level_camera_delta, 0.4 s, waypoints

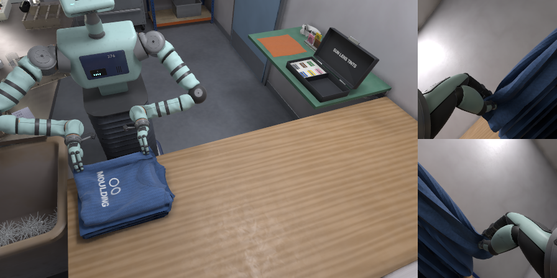R -492 879 595, 26 66 -71, 23 -76 -61, 2, tips 13 30 104, 18 44 106, 4 45 107. L -246 879 687, 24 66 -71, -21 75 62, 3, tips 13 -30 105, 19 -45 106, 4 -45 107. Base. Camera 985, 2 75 66, 100 -3 0

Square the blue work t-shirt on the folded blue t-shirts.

R499513503495500498498t506537478i497472484m501483490 L498512504496500499497t505461477i496529483m501516490 B500500500
